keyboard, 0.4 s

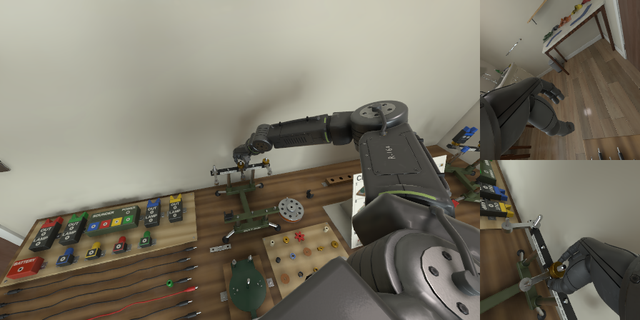R 5 523 527, 2 100 -2, -71 3 70, 20, tips 12 17 104, 12 62 106, 6 38 53, -9 36 47, -18 35 43. L -800 432 -71, 0 100 -1, 82 0 57, 44, tips 12 -11 105, 20 -67 105, 6 -68 105, -8 -34 55, -18 -33 50. Base. Head -30 43. Camera 1541, 0 68 73, 100 0 0

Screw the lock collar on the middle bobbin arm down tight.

R> a1 q34 middle 0 -1 6 ring 0 -1 3 little 0 -2 4
